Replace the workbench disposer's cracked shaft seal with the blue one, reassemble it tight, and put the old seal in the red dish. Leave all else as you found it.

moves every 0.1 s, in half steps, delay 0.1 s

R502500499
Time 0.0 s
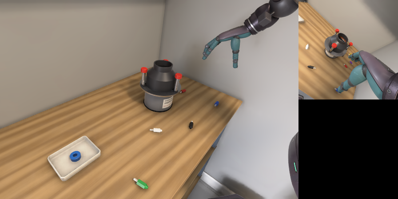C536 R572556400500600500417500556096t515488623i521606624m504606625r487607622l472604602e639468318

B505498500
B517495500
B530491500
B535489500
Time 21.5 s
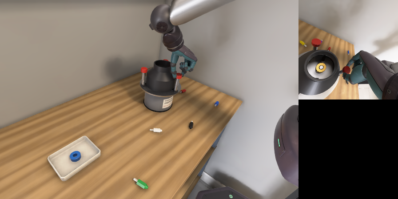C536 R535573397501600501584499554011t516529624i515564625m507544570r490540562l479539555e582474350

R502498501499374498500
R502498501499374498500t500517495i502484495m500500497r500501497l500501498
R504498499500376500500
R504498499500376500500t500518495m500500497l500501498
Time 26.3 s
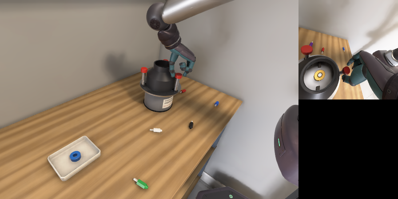C536 R535572397501600503599499516021t515522624i515572626m506544574r490540566l478539559e571480342

hold
hold
hold
hold
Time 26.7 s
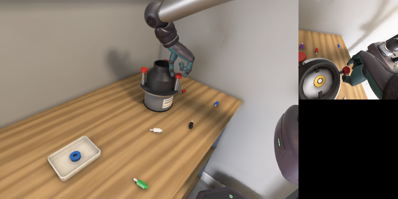C536 R535572397501600501600499504021t515522624i515572626m506544574r490540566l478539559e570482344

R502500499t500505500i500494500
R502500499500498500500t500508500i500491500
Rt500506499i500493499
R504498499500494500500t500504500i500494500
R504498499500486500500t500503499i500494498
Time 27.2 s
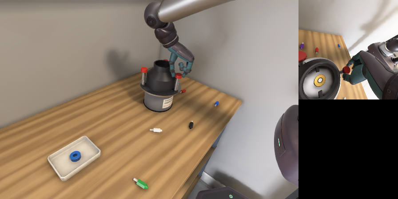C536 R535572397501600501600499505013t515527625i515566626m506544574r490540566l478539559e570482344

R504498499500472500500t501510498i502488497m500500498r500500498l501501499
R502498499500438500500t501517495i503483494m500500497r500500497l501501497e528472480
R502498499500406500500t501518495i503482494m500500497
R502498499499382498500m500500497r500500497
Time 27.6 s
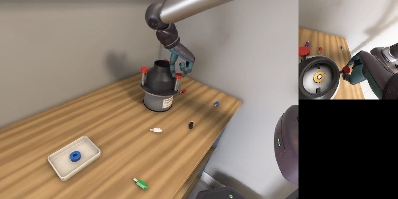C536 R535572397501600501598499522011t516528624i516564625m506544572r490540564l479540558e572479342

R502498499499376498500m500500497r500500497l500500498
R502498499499374498500t500517495m500500497l500500498
R502498499499374498500m500500497r500500497l500501498
R502498499499374498500
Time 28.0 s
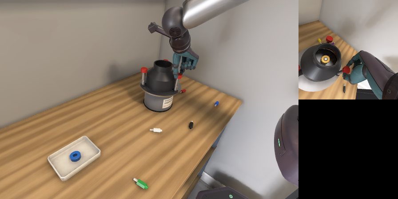C536 R535572397501600501557498582011t516528624i515564625m506544569r490540561l479540555e584470336

R502498499499374498500m500500497r500501497l500501498
R504498499498376499500
R504498499498380499500m500500497l500501498
R504500499498402501500
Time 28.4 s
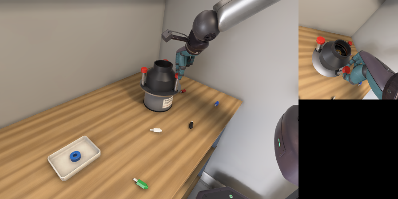C536 R535572397502600501483499599011t515528624i515564625m506544566r490541558l478541553e599463335

R504498499501426502500t500516495m500501498r500501499l500501498
R504500499501444502500
R504500499498450501500
R504500499498450501500i503481494r499501499
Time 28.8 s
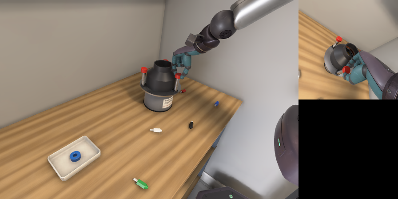C536 R535572397501600502436499576011t515529624i515565625m506545563r490542557l478542551e608461340

R504500501498452501500e548506564
R504500501498452501500
R504500499498452499500e553516575
R504500499498452499500
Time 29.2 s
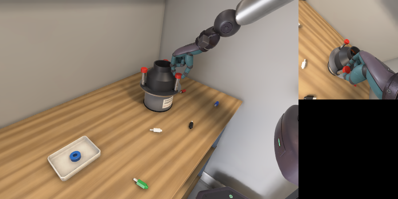C536 R535572397501600502415500553011t515529624i515565625m506545563r490542556l478542550e616461350

R502500499498450501500e555528579
R504500499496434499500
R502500499496410499500
R504498501496416501500
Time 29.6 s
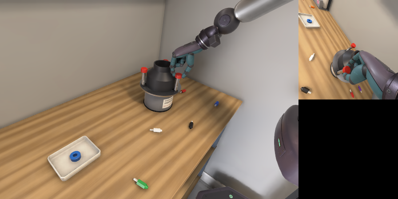C536 R535572397502600503403501523011t514529624i515565625m506545563r490542556l478542550e626466365

R504498501499448502500
R504498501
hold
R504498499498500499500
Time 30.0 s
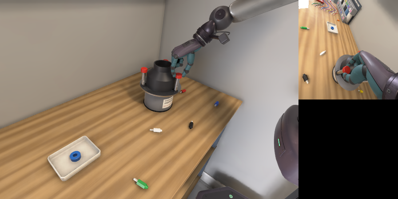C536 R535572397500600503401501486011t515529624i515564625m506545563r490542556l478542550e635476380

hold
hold
Rt501515496i503482495r500501500
R504498501500506500500t500507498i501491498
